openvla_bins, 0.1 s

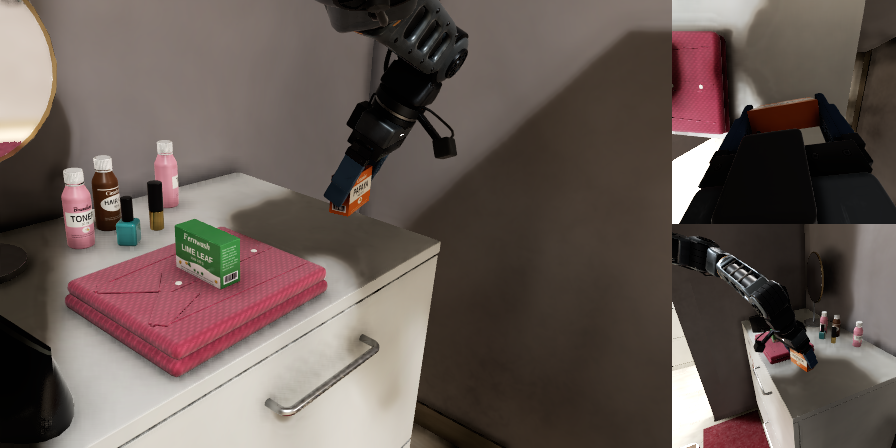R 20 -55 815, -45 74 50, 42 -32 85, 84. Camera 1139, 6 -92 -38

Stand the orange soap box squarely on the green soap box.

122 125 119 129 115 123 200
